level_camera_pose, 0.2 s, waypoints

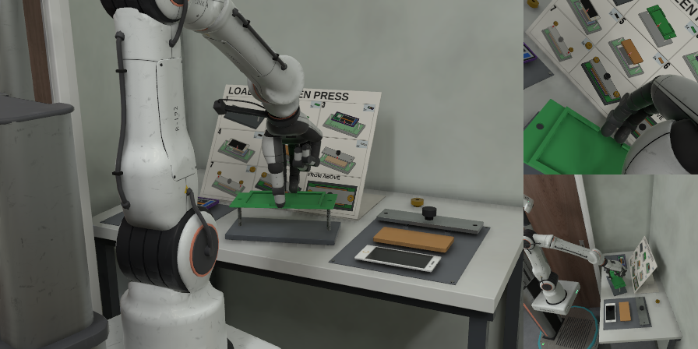R 32 426 1361, 1 100 2, 23 -2 97, 64, tips 20 26 177, 34 109 178, 9 113 178, -14 61 80, -31 59 72. Base. Camera 519, -1 27 96, 100 3 0
R508607590501600502523498597064t500500500i500500500m500500500r500500500l500500500 B500500500

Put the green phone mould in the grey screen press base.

R509607590502600502523498597049t502514498i499494499m500493498l501500500
